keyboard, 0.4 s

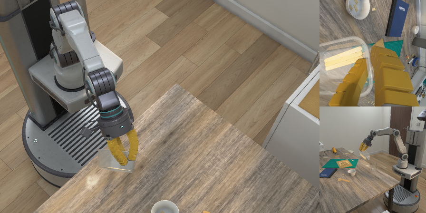R -55 1093 504, 28 77 -57, 48 -63 -62, 5. Camera 1352, 3 85 53, 100 -4 0

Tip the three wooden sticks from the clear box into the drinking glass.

> d8 r6 w14 k6 q5 j1 x5
